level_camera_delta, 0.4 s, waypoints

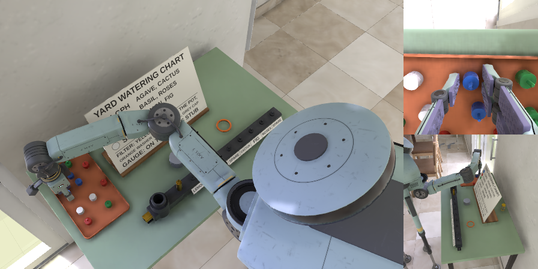R -451 1135 482, 0 100 0, -66 0 75, 32. Base. Camera 1160, 0 85 53, 100 0 0

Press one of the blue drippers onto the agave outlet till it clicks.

R500500500500500500468 B500500500
